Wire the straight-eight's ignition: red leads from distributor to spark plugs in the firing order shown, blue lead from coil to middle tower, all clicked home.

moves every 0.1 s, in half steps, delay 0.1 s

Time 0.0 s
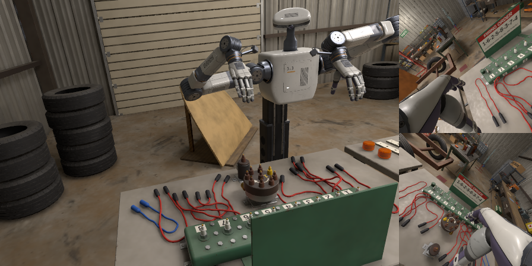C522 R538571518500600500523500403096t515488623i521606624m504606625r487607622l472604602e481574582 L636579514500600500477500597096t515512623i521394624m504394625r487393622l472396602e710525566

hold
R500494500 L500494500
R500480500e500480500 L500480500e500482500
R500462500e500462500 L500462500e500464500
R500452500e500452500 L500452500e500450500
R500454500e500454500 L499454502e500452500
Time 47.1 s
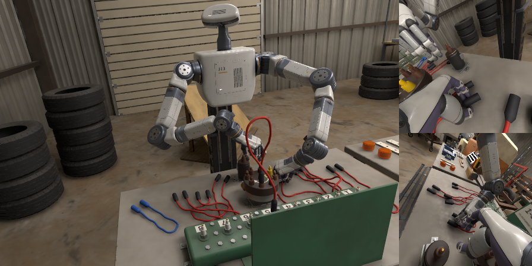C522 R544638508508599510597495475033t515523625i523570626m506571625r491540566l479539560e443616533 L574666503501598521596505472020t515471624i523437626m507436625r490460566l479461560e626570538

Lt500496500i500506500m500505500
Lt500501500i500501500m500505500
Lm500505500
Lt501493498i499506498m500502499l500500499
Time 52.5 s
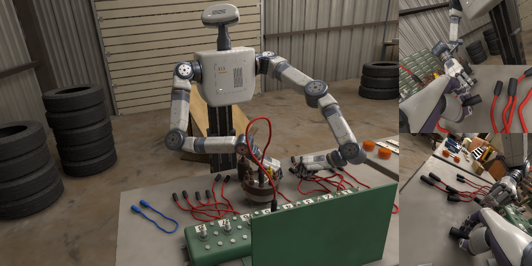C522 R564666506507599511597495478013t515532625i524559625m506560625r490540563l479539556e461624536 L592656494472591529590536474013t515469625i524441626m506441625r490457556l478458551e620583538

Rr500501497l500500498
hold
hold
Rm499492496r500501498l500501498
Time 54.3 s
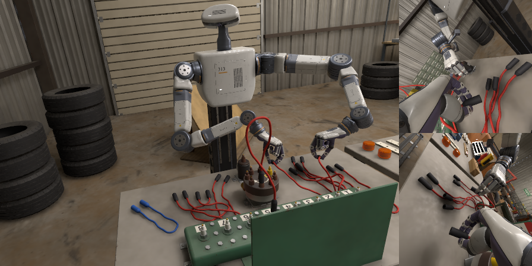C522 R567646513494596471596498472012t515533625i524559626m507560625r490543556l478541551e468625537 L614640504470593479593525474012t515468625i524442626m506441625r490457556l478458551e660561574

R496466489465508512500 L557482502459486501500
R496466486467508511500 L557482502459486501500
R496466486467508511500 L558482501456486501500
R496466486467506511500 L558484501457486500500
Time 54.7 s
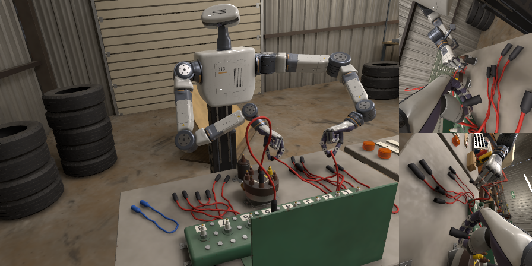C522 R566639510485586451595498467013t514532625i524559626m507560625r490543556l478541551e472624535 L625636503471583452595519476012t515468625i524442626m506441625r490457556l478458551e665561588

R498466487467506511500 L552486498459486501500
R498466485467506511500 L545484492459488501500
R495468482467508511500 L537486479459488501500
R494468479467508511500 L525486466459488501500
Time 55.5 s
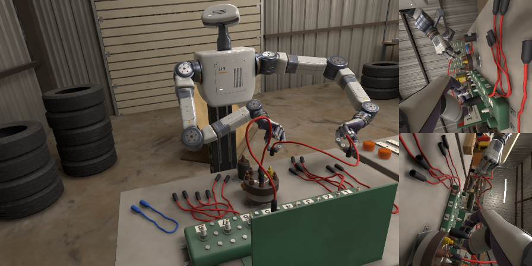C522 R563625501468554422592496460013t514532625i524559626m507560625r490543556l478541551e479620529 L636629491481546413598511484012t514468625i524442626m506441625r490457556l478458551e666568597

R485478441467506511500e491474471 L424494398483494501500
R483480429467506511500e487470467 L423494397483494501500
R482486415468506509500e480470469 L426494397483494501500
R480492408472506507500e477472472 L426494400484494500500
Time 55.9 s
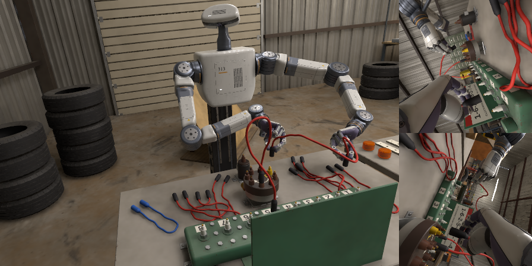C522 R560620491461533414590494457013t515532625i524559626m507560625r490543556l478541551e478615524 L623627472485534407599510487012t515469625i523442626m506441625r490457556l478458551e662574584

R480496405475506507500t504523492i497487495m499490495 L427494401484494500500
R480496413478504507500t505525491i497486495m499488495 L430496407484496500500
R484496433482502505500t505526490m499488494 L446496425486496501500
R490496457489502504500t505527489i497485494 L463496448
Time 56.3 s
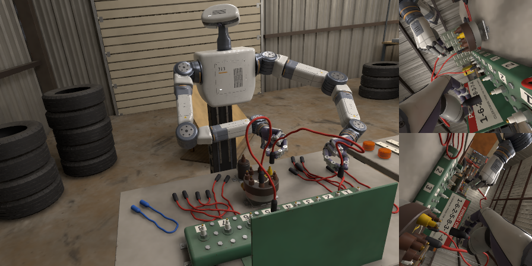C522 R555618471456514411589491455012t515532625i524559626m507560625r490543556l478541551e473610519 L607626451488523404599509489012t515469625i523442626m506441625r490457556l478458551e650583566

R496500480m499488494 L483498477
R500500494497500500500t504520493i497488496m499491496
L500498500
hold
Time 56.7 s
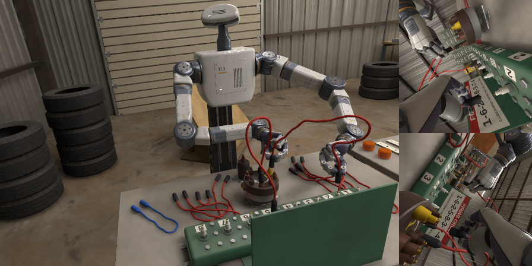C522 R554618467455510411588491454012t515532625i524559626m507560625r490543556l478541551e472609518 L603625446489521403599509490012t515469625i523442626m506441625r490457556l478458551e648584564

hold
L500500500
hold
Lt504474490m500509496
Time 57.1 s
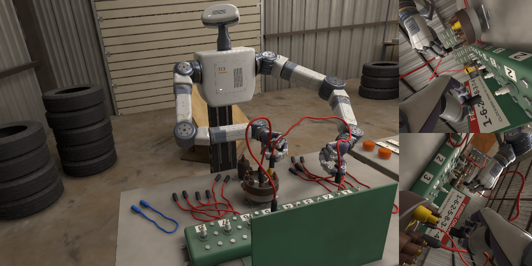C522 R554618467455510411589490455013t515532625i524560626m507560625r490543556l478541551e472609518 L603625446489521403599509490012t516469625i523442626m506442625r490457556l478458551e648584564

R498502499503500497500 L500500500500494500500
R497508495504500495500 L498500499500488500500
R495520490504500495500 L495502496501476498500
R495528490504502495500 L495504493501468498500
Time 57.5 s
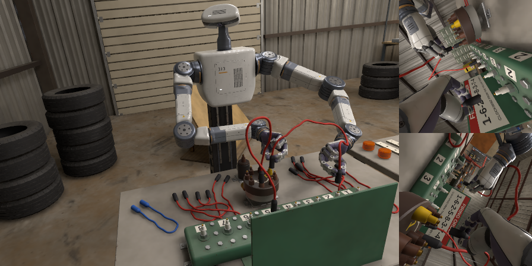C522 R554619467456512411588490454013t515532625i524560626m507560625r490543556l478541551e472610519 L603625446494521402600509495012t515469625i523442626m507441625r490457556l478458551e648586565

R497532495 L494508492503464497500
R500528500e500504503 L494514492503464497500
R500522500 L495524493504472498500
R500516500 L497536497503480500500
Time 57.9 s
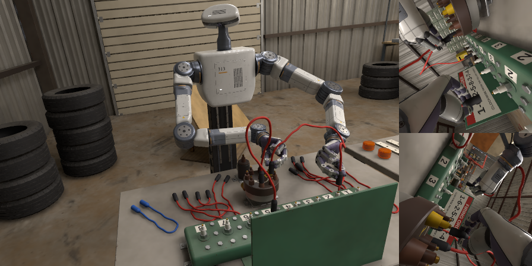C522 R553624466455514412588489453013t515532625i524560626m507560625r490543556l478541551e472611520 L603626444514522404599507516012t515469625i523442626m507441625r490457556l478458551e647593568

R501512498 L501534498
R502512501 L499532502
R500510500 L500522500
R500510500 L499520502
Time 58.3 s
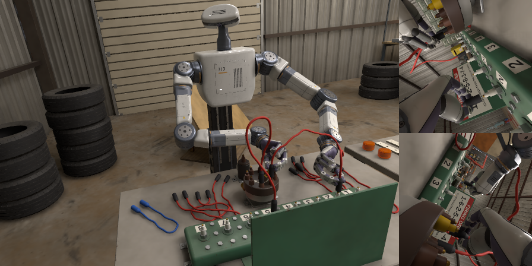C522 R554627466455514412588489454013t515532625i524560626m507560625r490543556l478541551e472611520 L603633444522524405597506524012t515469625i523442626m507441625r490457556l478458551e642602570

R500508500 L500514500
R500506500 L500512500
R500504500
hold
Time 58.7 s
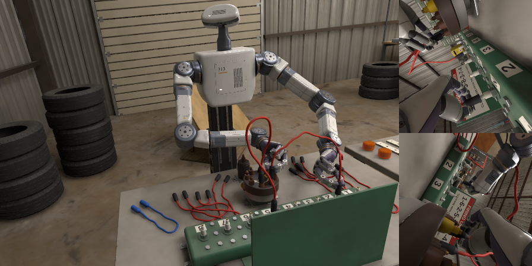C522 R554628466455514412588489454013t515532625i524560626m507560625r490543556l478541551e472612521 L603636444522523405597506524012t515469625i523442626m507441625r490457556l478458551e641603570

hold
Ri498487495
R498504499t505529488i497483492m499487493 L501504498t505464483i497521491m499514493
R498506499t507542478i496476488m498480489 L503508500t507456476i496525488m498519490
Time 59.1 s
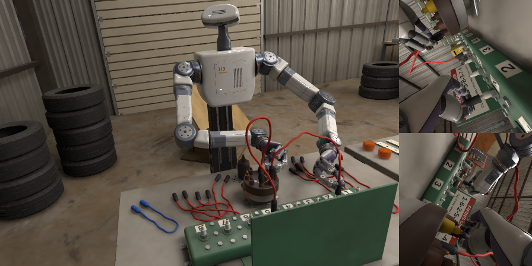C522 R554628466455514412588489454013t515532625i524560626m507560625r490543556l478541551e472612521 L603636444522523405597506524012t515469625i523442626m507441625r490457556l478458551e641603570

R498510499t508545474i495474487m498479488 L504512498t507456475i495525487m498519489
R497516497502500501500i496475488 L508520499503498500500t507455475i493527487m497521489
R497522497504500501500 L510528498
R497526495 L511532499506498500500
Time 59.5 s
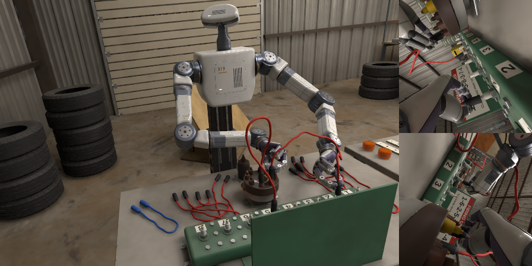C522 R553629466455513412588488454011t515533625i524559625m508559625r490543556l478541551e472612521 L603636444522523405597507524011t514467624i524442626m508440625r490457556l478458551e640603570

R495528493 L511532496t509456475i495529486m500522488
R492532493505500504500 L513536498507498498500
R492536493507502504500t507545474i495476489 L514540496
R494538492 L517544496t509456475i496526487m499523487
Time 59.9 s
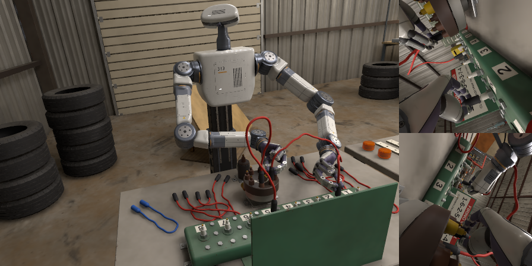C522 R553630466456514411588488454011t514534624i524560626m508560625r490543556l478541551e472612521 L603638444522523405597507524011t513467624i523441626m505440626r490457556l478458551e639604569

R495534490 L517540496
R494532495 L515540498508496497500
hold
L515540498508498497500
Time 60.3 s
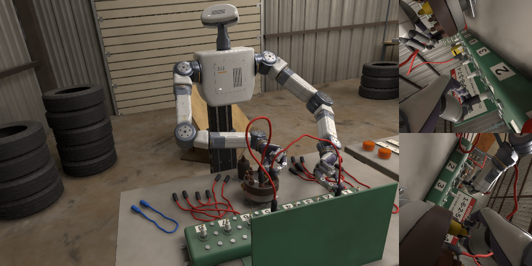C522 R553631466455514412588488454011t514534624i526560626m508561625r490543556l478541551e472613522 L603639444522524405597507525011t513467624i523441626m507440626r490457556l478458551e638604569

hold
hold
R495526496506500505500 L513532498
R498520496505500504500 L510524498505498497500
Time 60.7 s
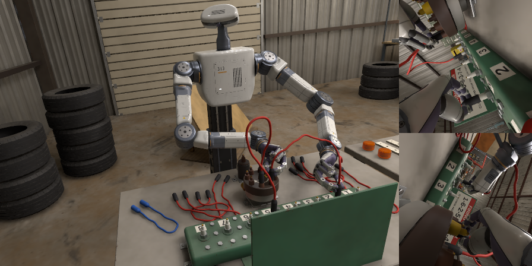C522 R553631466455514412588488454011t513534624i526560626m508561625r490543556l478541551e472613522 L603639444522524405597507524011t513467624i523441626m507440626r490457556l478458551e639604569

R500512497 L507514498504498498500
R501502498503500503500 L504506498501500498500
R501498498500500503500 L501498498
R502494501499500502500 L500492500500500497500
